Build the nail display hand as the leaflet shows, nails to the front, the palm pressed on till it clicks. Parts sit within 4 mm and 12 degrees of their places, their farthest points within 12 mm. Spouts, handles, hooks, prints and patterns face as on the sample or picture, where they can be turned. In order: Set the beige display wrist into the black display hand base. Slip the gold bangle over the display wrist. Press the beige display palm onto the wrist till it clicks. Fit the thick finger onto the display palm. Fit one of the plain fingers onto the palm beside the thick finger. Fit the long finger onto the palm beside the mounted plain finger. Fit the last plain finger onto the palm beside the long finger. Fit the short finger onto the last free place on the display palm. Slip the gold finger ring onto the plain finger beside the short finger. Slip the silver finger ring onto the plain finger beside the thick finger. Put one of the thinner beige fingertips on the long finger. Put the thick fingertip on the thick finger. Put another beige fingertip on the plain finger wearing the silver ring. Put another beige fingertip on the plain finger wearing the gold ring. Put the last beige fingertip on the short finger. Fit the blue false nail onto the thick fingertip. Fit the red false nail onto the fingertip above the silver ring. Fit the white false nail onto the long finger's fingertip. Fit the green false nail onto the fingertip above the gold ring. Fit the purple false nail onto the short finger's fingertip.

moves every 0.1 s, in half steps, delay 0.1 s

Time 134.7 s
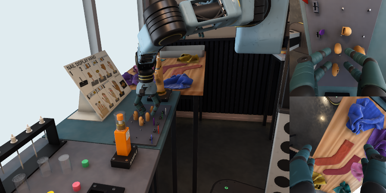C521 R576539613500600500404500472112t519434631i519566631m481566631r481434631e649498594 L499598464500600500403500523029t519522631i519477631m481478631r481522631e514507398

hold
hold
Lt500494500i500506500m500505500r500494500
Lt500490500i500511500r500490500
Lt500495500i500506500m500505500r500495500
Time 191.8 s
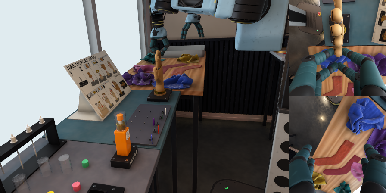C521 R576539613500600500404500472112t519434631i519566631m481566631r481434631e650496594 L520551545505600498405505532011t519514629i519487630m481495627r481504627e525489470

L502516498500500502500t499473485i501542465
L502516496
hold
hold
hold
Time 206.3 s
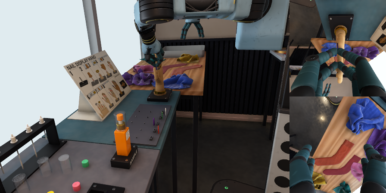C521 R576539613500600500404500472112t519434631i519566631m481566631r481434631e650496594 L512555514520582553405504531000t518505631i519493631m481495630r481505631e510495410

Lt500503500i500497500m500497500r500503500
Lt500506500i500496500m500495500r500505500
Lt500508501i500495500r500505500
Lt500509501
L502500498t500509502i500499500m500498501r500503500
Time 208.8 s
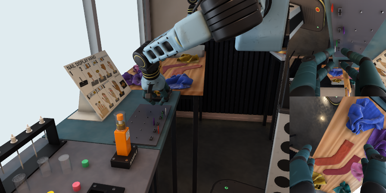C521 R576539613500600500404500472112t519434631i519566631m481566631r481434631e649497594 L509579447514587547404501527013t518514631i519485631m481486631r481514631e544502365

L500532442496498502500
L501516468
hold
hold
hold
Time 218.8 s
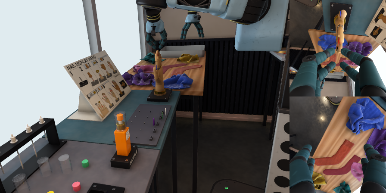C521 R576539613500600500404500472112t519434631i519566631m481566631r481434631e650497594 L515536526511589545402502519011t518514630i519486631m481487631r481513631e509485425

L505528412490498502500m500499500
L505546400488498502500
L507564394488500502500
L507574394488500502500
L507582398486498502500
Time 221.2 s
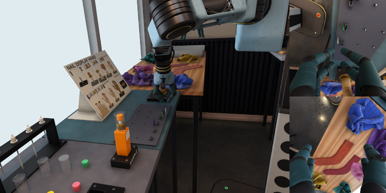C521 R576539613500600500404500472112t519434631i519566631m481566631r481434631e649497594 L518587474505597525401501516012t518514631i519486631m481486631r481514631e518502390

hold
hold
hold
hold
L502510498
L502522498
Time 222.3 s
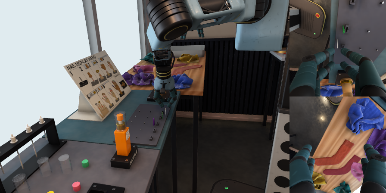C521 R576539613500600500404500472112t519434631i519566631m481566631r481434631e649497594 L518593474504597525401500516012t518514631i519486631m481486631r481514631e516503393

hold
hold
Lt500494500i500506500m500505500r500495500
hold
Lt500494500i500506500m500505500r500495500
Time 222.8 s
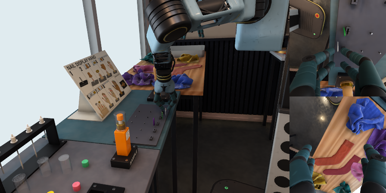C521 R576539613500600500404500472112t519434631i519566631m481566631r481434631e649497594 L518596474504597525401500516010t518513631i519486631m481487631r481513631e516504394

Lt500494500i500506500m500505500r500495500
Li500505500m500505500r500495500
Lt500498499i500503499m500501499r500498499
Lt500491495i500514493m500511494r500488494
Lt500484490i500525484m500522486r500478486
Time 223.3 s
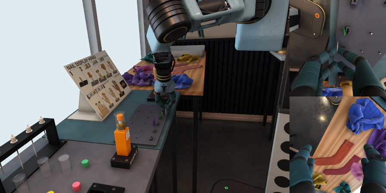C521 R576539613500600500404500472112t519434631i519566631m481566631r481434631e649497594 L518596474504597525401500516000t518507632i519491632m481493631r481507631e516504394

Lt500479487i500531479m500528481r500472481
Lt500480488m500527482
L500498498
L500490498t500481489
L500478498
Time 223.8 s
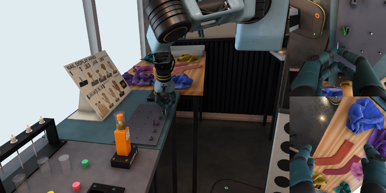C521 R576539613500600500404500472112t519434631i519566631m481566631r481434631e649497594 L518596474504597525401500516000t518505630i519493631m481495629r481505630e516504394

L502458502
L504438510
L507414524
L507394540
L510384558500500498500e483458535
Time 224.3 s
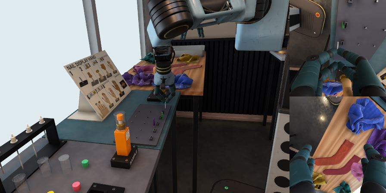C521 R576539613500600500404500472112t519434631i519566631m481566631r481434631e649497594 L519586476504597525401500516000t518505630i519493631m481495629r481505630e517501392

L510384572
L511388582
L511394588500498498500
L511398592
L509404598
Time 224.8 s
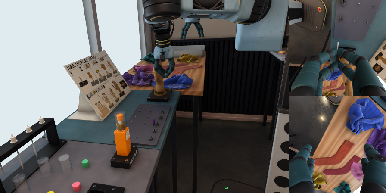C521 R576539613500600500404500472112t519434631i519566631m481566631r481434631e649497594 L520561491504597525401501516000t518505630i519493631m481495629r481505630e512492402

L509408602
L505416606e495454604
L501424608e501462606
L497434608502498500500e507470606
L491448602
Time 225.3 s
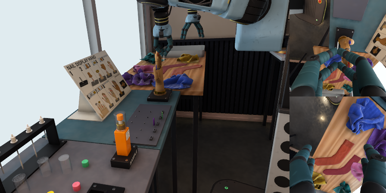C521 R576539613500600500404500472112t519434631i519566631m481566631r481434631e649497594 L521542513505597524401501515000t518505630i519493631m481495629r481505630e510483424

L485466591
L482484569502500500500
L481498547
L487502522
hold
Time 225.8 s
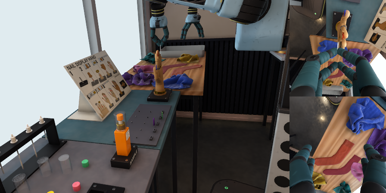C521 R576539613500600500404500472112t519434631i519566631m481566631r481434631e650497594 L519535532506597524401502515000t518505630i519493631m481495629r481505630e513481442

hold
hold
hold
hold
hold
hold
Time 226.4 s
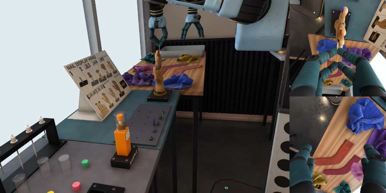C521 R576539613500600500404500472112t519434631i519566631m481566631r481434631e650497594 L518535534505597525401502515000t518505630i519493631m481495629r481505630e513481443

Li500531478
L502500496
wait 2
L498502496500496500500
L496504496
L496506496500496498500
L498508496
L500510496500500500500
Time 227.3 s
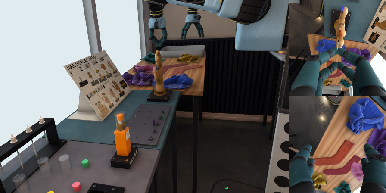C521 R576539613500600500404500472112t519434631i519566631m481566631r481434631e650497594 L517536534505597525401502513000t518505630i519493631m481495629r481505630e513482443

L500510496
L500506498500502500500
hold
hold
L502500496
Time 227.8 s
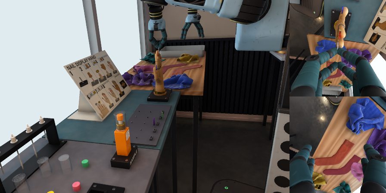C521 R576539613500600500404500472112t519434631i519566631m481566631r481434631e650497594 L517538534506597525401502513000t518505630i519493631m481495629r481505630e512483443

hold
hold
L502504496500506500500
L502508496500514498500
L502514496500518498500
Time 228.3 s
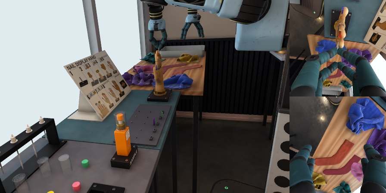C521 R576539613500600500404500472112t519434631i519566631m481566631r481434631e650497594 L517538534506597525401502514000t518505630i519493631m481495629r481505630e512483443

L502514496500518498500
L502512496500512498500
Lt500482490
hold
hold
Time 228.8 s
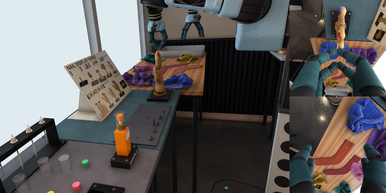C521 R576539613500600500404500472112t519434631i519566631m481566631r481434631e650497594 L517539533510597524403504525000t518505630i519493631m481495629r481505630e512484444

L500506498
L500502498t500487494i500525485m500521488r500479488
Lt500495498i500509496m500507497r500493497
L500502496502500500500t500501500i500499500m500499500r500501500
Lt500503500i500497500m500497500r500503500
Lt500505500i500496500m500497500r500504500
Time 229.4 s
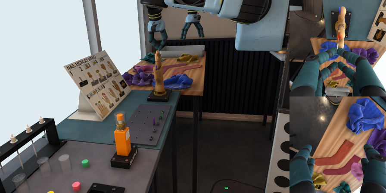C521 R576539613500600500404500472112t519434631i519566631m481566631r481434631e649497594 L517539533510597523403504525000t518505630i519491631m481494630r481506630e512484444

Lt500504500
hold
Lt500503501
L500498498t500503501
L500486498t500504501
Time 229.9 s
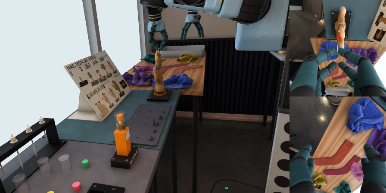C521 R576539613500600500404500472112t519434631i519566631m481566631r481434631e650497594 L517540533510597524403504525004t518508629i519488632m481491630r481510630e512485443

L502470496t500506502i500498500m500498500r500502500
L502454490m500496500r500503500
L501448478m500496501r500504501
L501462458500498500500m500497501
L500486438500496500500m500498501
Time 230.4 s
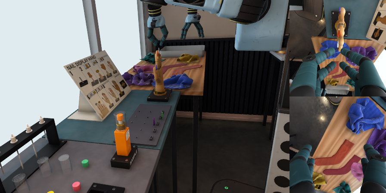C521 R576539613500600500404500472112t519434631i519566631m481566631r481434631e650497594 L517533532510597524403504525012t518514631i519486632m481488630r481512631e512482442

L497518414500496502500r500501500
L495544398500494502500
L495562390500494502500m500499500
L495572392500494500500e497528400
L497580394500494500500e505528400
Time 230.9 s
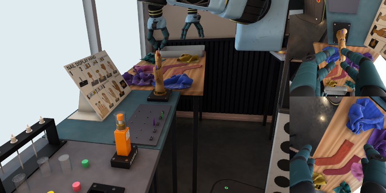C521 R576539613500600500404500472112t519434631i519566631m481566631r481434631e650497594 L516537515507597525402502521012t518514631i519486632m481486631r481514631e510483425

L497584396498494500500e511530404
L497588396498494500500
L497590398498496500500
L495592400500496502500
L495594402500496502500
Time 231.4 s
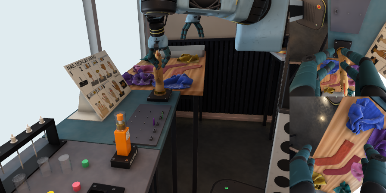C521 R576539613500600500404500472112t519434631i519566631m481566631r481434631e649497594 L515555493506596526401502517012t518514631i519486632m481486631r481514631e512491403

L497594404498494502500
L497596406498494502500
L497594414
L498588424500496500500
L498572442500496500500
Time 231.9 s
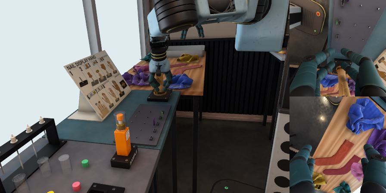C521 R576539613500600500404500472112t519434631i519566631m481566631r481434631e649497594 L514576473504597526401500513012t518514631i519486632m481486631r481514631e521500386

L501552462
L501530480
hold
hold
hold
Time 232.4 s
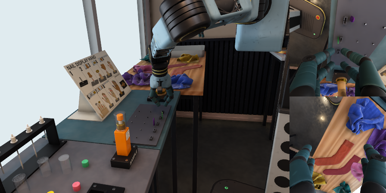C521 R576539613500600500404500472112t519434631i519566631m481566631r481434631e649497594 L514587465504597526401501512012t518514631i519486632m481486631r481514631e524503382

hold
hold
hold
L502498502
hold
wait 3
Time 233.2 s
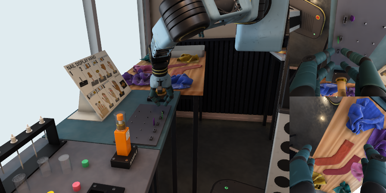C521 R576539613500600500404500472112t519434631i519566631m481566631r481434631e649497594 L514587465503597526401500512012t518514631i519486632m481486631r481514631e524503382

L500510498
L500522498e490498512
L500534498
L502538498500500502500
L502536498
L504528498
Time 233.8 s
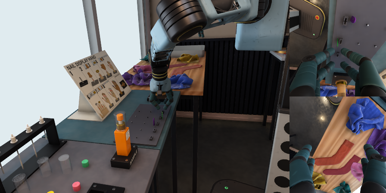C521 R576539613500600500404500472112t519434631i519566631m481566631r481434631e649497594 L513592465503597526401500512012t518514631i519486632m481486631r481514631e522503384

L502516498
hold
hold
Lt501494500i500506500m500505500r500495500
hold
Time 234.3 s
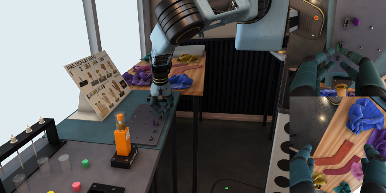C521 R576539613500600500404500472112t519434631i519566631m481566631r481434631e649497594 L514596465503597526401500512012t518514631i519486632m481486631r481514631e521504385

Lt500494500i500506500m500505500r500495500
Lt500494500i500506500m500505500r500495500
Li500505500m500505500r500495500
Lt500499499i500501499m500505500r500495500
Lt500492496i500514493m500510495r500490495
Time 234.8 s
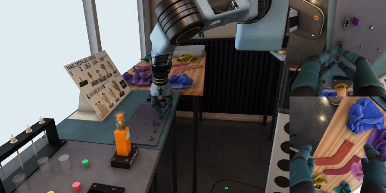C521 R576539613500600500404500472112t519434631i519566631m481566631r481434631e649497594 L514596465503597526401500512000t519507632i519492632m481492631r481507631e521504385

Lt500484491i500525485m500521487r500479487
Lt500479488i500532479m500528480r500472480
L502500498t500480488
Lt500480488
hold
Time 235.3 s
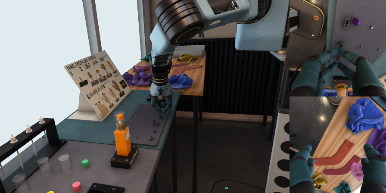C521 R576539613500600500404500472112t519434631i519566631m481566631r481434631e649497594 L514596465503597526401500512000t519505631i519493631m481495630r481505630e521504385

hold
L502500498
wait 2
L502492498
L502482498
L500476498
L500472500
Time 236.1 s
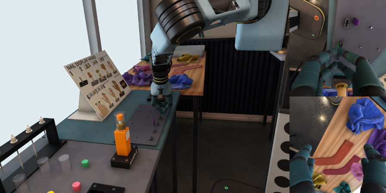C521 R576539613500600500404500472112t519434631i519566631m481566631r481434631e649497594 L514594465503597526401500512000t519505630i519493631m481495630r481505630e522504385

L504468504
L508460514
L515446534500502500500
L524432555500504498500
L532422575500506498500
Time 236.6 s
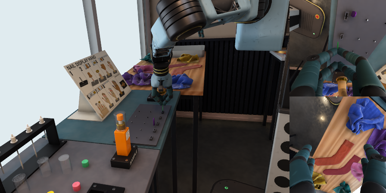C521 R576539613500600500404500472112t519434631i519566631m481566631r481434631e649497594 L515587467503597526401500512000t519505630i519493631m481495630r481505630e522502384

Re498500498 L537418587500506498500e456470569
L537418595500506500500
L537418597500506500500
L537420597502508498500
L535422599502508498500
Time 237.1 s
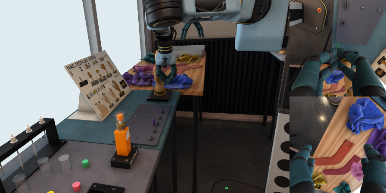C521 R576539613500600500404500472112t519434631i519566631m481566631r481434631e649497594 L522568488504597525401500516000t519505630i519493631m481495630r481505630e514496398

L533424601502508498500
L529424601502506500500
L525426603502506498500e493462606
L523426603502508498500
L517428606502508498500
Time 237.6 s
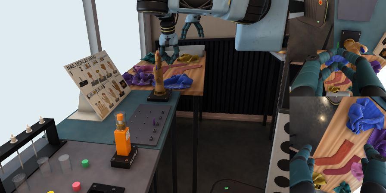C521 R576539613500600500404500472112t519434631i519566631m481566631r481434631e650497594 L529552511507597525402501522000t519505630i519493631m481495630r481505630e509489420

L509432606502508500500
L495440602502506500500
L481452593502506500500
L462470571504504500500
L449488548504504500500t500481490i500531479
